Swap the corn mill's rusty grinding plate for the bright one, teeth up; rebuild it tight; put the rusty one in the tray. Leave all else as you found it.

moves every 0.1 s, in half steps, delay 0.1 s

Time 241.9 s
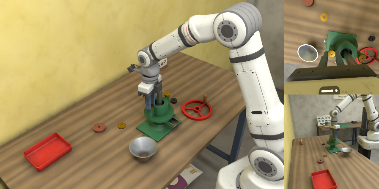C537 R503685476500600500566501575024e559576423

R500500500501620499500
R500500500501620499500
R500500500501620499500
R500500500500620497500
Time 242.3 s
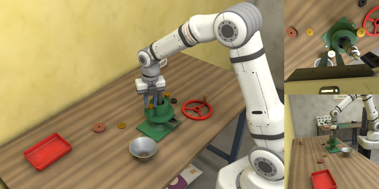C537 R503685476499600500600501500024e559575423

R500500500500620497500
R500500500500620497500
R500500500500618497500
R500500500500618497500
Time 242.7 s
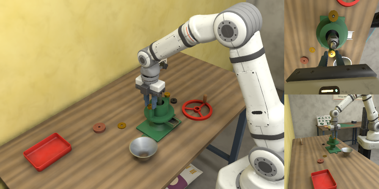C537 R503685476500600500568500426024e559576423

R500500500501620499500
R500500500501620499500
R500500500501620499500
R500500500501620499500
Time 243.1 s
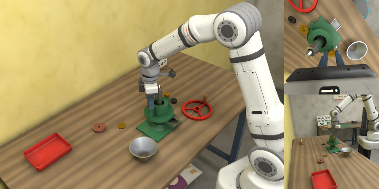C537 R503685476500600500491500400024e559576423

R500500500501596499500
R500500500500550500500
hold
hold
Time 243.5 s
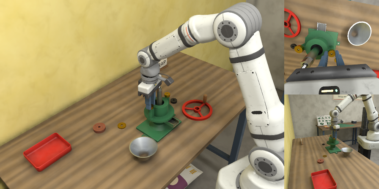C537 R503685476500600500450500414024e559576423

R500500500500500500510
R500500500500500500509
hold
hold
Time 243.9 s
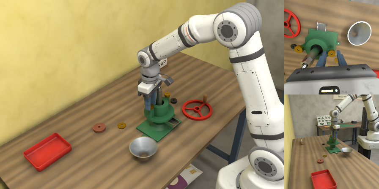C537 R503685476500600500450500414033e559576423

R500500500500492500500
R500500500500456500500
R500500500500416500500
R500500500500392500500
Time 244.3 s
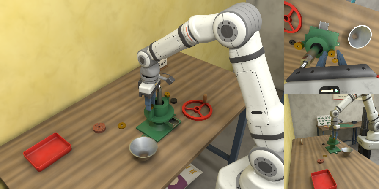C537 R503685476500600500476500403033e559576423

R500500500499386501500
R500500500499386501500
R500500500499386501500
R500500500499386501500
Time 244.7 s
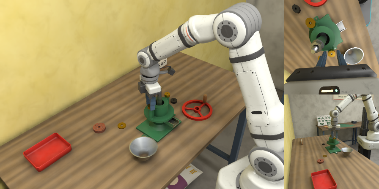C537 R503685476500600500553500415033e559576423

R500498500499386501500
R500498500500386500500
R500500500500384500500
R501500499499384501500
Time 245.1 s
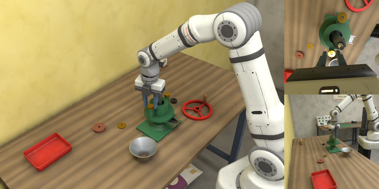C537 R503685476500600500598500479033e559576423

R500500500499386501500
R500500500499386501500
R500500500500386500500
R500500500500386500500
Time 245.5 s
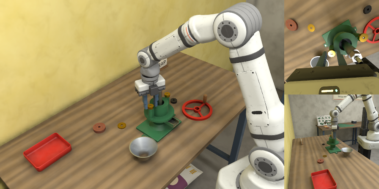C537 R503685476500600500583500556033e559576423

R500500500499386501500
R500500500499386501500
R500500500499386501500
R500498500500386500500
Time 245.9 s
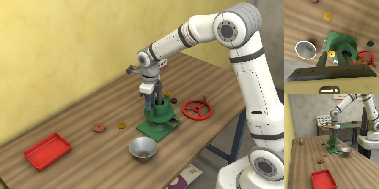C537 R503685476500600500518500598033e559576423

R500498500500386500500
R500500500500386500500
R500500500499394501500
R500500500499430501500
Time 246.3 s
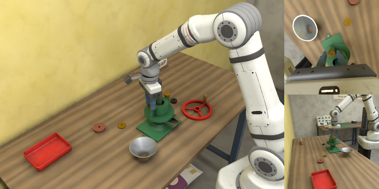C537 R503685476500600500443500582033e559576423

R500500500500470500500
hold
R500500500500500500467
hold
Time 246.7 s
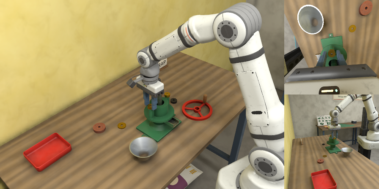C537 R503685476500600500433500574033e559576423

hold
hold
R500500500500508500500
R500500500500546500500
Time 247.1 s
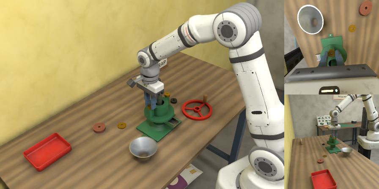C537 R503685476500600500434500575024e559576423

R500500500501588499500
R500500500501612499500
R500500500501616499500
R500500500501618499500
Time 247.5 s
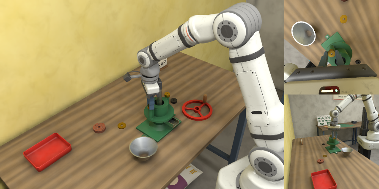C537 R503685476500600500497500600024e559576423

R500500500501618499500
R500500500501618499500
R500500500501616499500
R500500500501616499500
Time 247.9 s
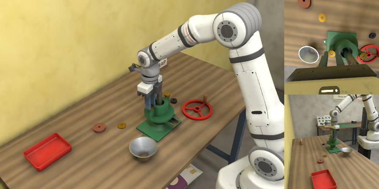C537 R503685476500600499571500570024e559576423

R500500500501618499500
R500500500501618499500
R500500500501616499500
R500500500500616497500
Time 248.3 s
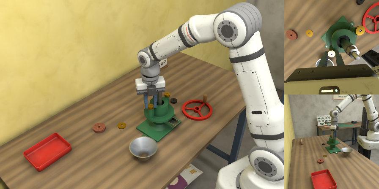C537 R503685476499600500600501496024e559576423

R500500500500618497500
R500500500500618497500
R500500500500618497500
R500500500500618497500
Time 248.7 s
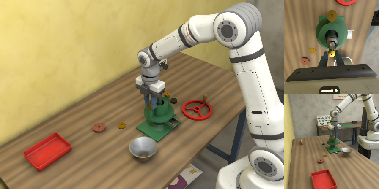C537 R503685476500600500566500424024e559576423

R500500500501618499500
R500500500501620499500
R500500500501612499500
R500500500500574500500
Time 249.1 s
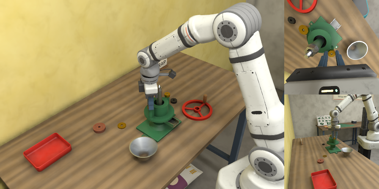C537 R503685476500600500492500400025e559576423

hold
R501500499500508500500
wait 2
R501500499500502500510
R501500499500502500508
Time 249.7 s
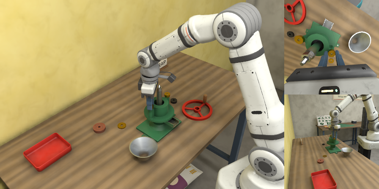C537 R503685476500600500478500402025e559576423

hold
hold
R499496501
R499484501
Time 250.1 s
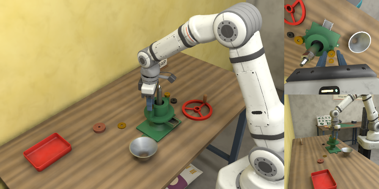C537 R503685476500600500478500403033e559576423

R499470499
R496464487500496500500
R489468474497490500500
R478482454492470500500
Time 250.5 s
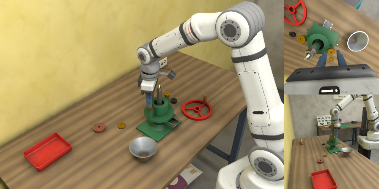C537 R502679475500600500479500402033e561574420

R470496437487450501500
R469508427480424500500
R470514426475406497500
R474520430472396491500
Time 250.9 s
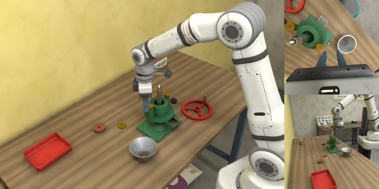C537 R497679462503599490520490403033e557575418

R477520436475392488500
R481522437478392483500
R483522442482392478497
R481524446488392476500
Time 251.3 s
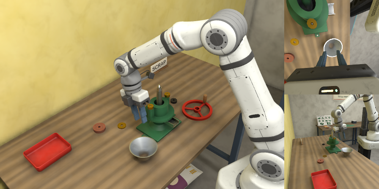C537 R493683449524596484578471445033e545581417

R481524449491394476496
R481526452496394473500
R478530454501394472500
R475534454506398475500
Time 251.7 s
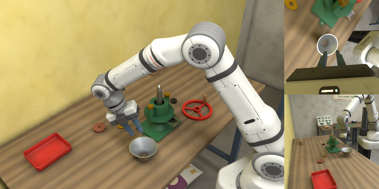C537 R489689438546588507587453512029e533586408

R475536454509406478500
R477540459510426485500
R481542463507448490500
R491540479504472496500
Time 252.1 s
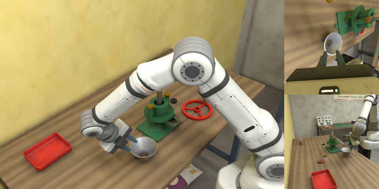C537 R483696429544580541559440554029e527589397

R500530492501488499500
R504516499
R503506500
hold
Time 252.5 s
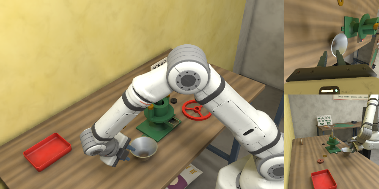C537 R483702427541579546552438558029e525591395

hold
R504508507
R511520514
R518532522
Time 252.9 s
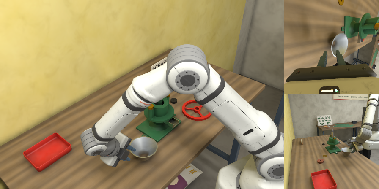C537 R484704429541579546553438558029e524591396

R519536523
R518532519
R512524513
R507512507
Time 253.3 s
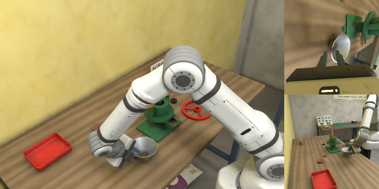C537 R487710432542579546553438558029e523593399

hold
R500500500
R499500499500500500471
hold
hold
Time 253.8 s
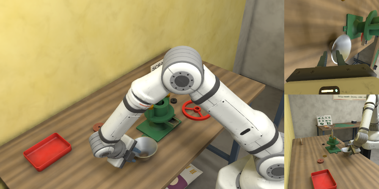C537 R488711433542579546553438558026e522594399

hold
hold
hold
hold
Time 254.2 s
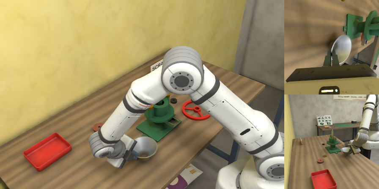C537 R488711433542579546553438558003e522594399

hold
R500482500
R501462501
R504430507
R508406517
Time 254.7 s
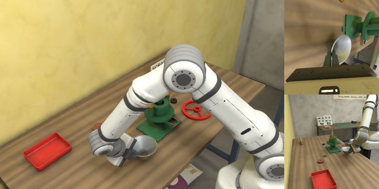C537 R488706433541579546553439558003e526590399

R511386534
R520378550
R526378564
R528382573
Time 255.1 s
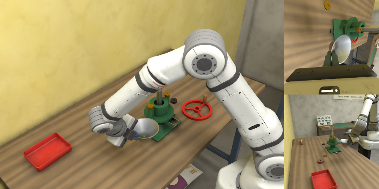C537 R491683440541579545553439559003e541579401

R528388578
R532394583
R535402588
R536410590
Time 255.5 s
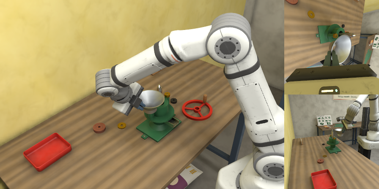C537 R497661457541579545553439559003e553573404

R534428587
R530450577
R524482560500500500500
R516512543
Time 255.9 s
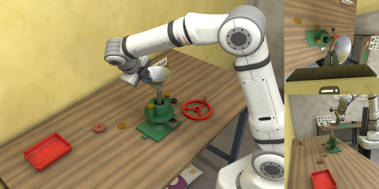C537 R504648473541579545553439558003e558572408

R508548523
R503570509
R500584500
R500586500
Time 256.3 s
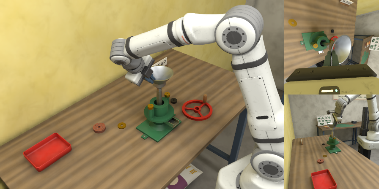C537 R505658478541579545553439558003e555574411

R500576500
R500560500
R500540500
R500524500
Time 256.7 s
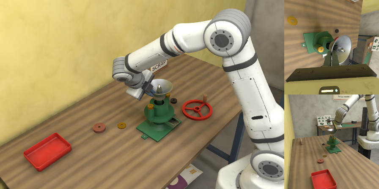C537 R505673478541579545553439558003e550577414

R500512500
hold
hold
hold
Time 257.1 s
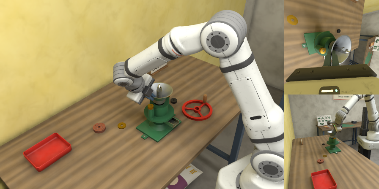C537 R505675478541579545553439559003e549578414

R501500499
R501502499501500499500
R500508500
R500512500
R500510500
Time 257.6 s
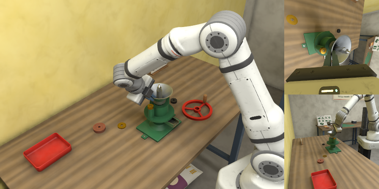C537 R505677478542579546553438558003e548578415

hold
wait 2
R500502500
R500506500500500500521
hold
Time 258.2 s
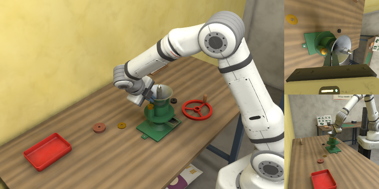C537 R505678478541579546553438558003e548578415

hold
hold
hold
hold
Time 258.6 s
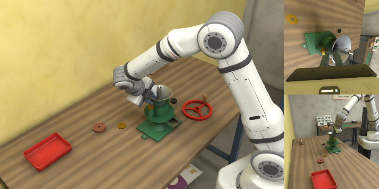C537 R505678478542579546553438558024e547578415

R499498499
R492486491
R485470484
R482454478
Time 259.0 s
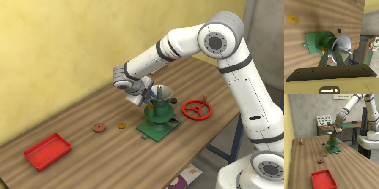C537 R504675476541579546553438558024e548578414

R488446481
R510442499499500501500
R538444522496500504505
R573450547493502507500
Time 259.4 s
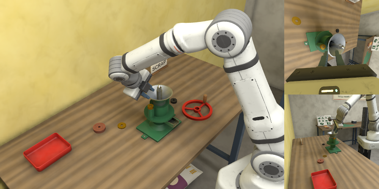C537 R505664476540580545553440559026e554574411

R595458564488502511508
R605470574484502515500
R610480577478502518505
R610494580477500519500
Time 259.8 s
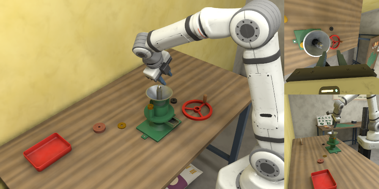C537 R526657490533588535560452564039e569569412

R610506580478500521504
R609522578478502521500
R607534577478502521500
R602554574478500521500
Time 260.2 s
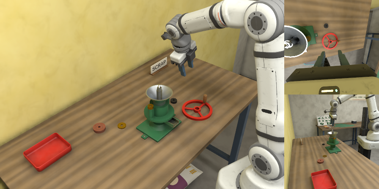C537 R548661506519596520566472570043e577570419

R593568568480500519500
R581590558480500519500
R567606549481502518500
R550614535486502514500
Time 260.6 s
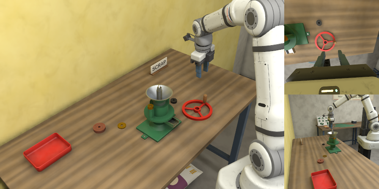C537 R565678519505600505569492572043e581576436

R532610525490500510500
R517594512494500506500
R508572506497500503500
R503548500
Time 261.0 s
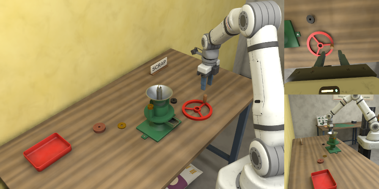C537 R570698522500600500569500572043e582584449

R500528500
R499514499
hold
hold
